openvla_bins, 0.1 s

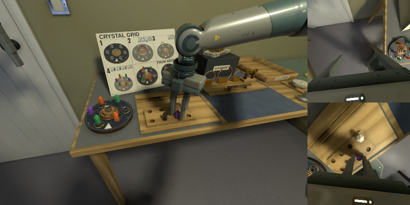R 91 41 488, 0 79 62, 81 36 -46, 30. L -519 -125 409, 0 79 62, 98 -13 17, 128. Base. Head -12 38. Camera 369, 0 -79 -62

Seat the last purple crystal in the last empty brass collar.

128 128 128 128 128 128 60 128 128 128 128 128 128 255 128 128 128 128 128
